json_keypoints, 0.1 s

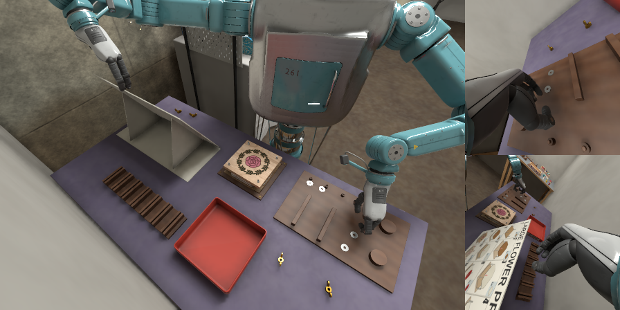R 380 -491 324, 0 0 -100, 61 79 0, 19, tips 15 30 124, 21 64 126, 4 64 125. L 481 217 21, 0 0 -100, -99 -13 0, 16, tips 17 -25 107, 17 -69 108, 6 -43 74. Base. Camera 830 -54 656, -61 -18 -77, -25 97 -3
{"right": {"points": [380.3, -490.1, 444.3, 368.6, -506.1, 324.4, 392.1, -475.4, 324.3], "thumb": [14.8, 30.1, 123.9], "index": [21.2, 63.8, 125.7], "middle": [3.9, 63.7, 125.5]}, "left": {"points": [481.4, 217.0, 140.7, 463.1, 214.7, 20.7, 499.3, 219.5, 20.6], "thumb": [16.6, -24.6, 106.6], "index": [17.3, -68.9, 107.9], "middle": [6.3, -43.4, 74.3]}, "base": [0.0, 0.0, 0.000]}

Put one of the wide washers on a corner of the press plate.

{"right": {"points": [380.2, -490.2, 444.3, 368.5, -506.2, 324.4, 392.1, -475.4, 324.3], "thumb": [14.4, 29.7, 124.0], "index": [21.2, 63.6, 125.6], "middle": [3.9, 63.6, 125.4]}, "left": {"points": [487.1, 216.2, 166.3, 468.8, 214.5, 46.3, 505.4, 217.9, 46.3], "thumb": [16.7, -24.4, 106.7], "index": [16.5, -68.7, 107.5], "middle": [6.3, -43.4, 74.7]}}
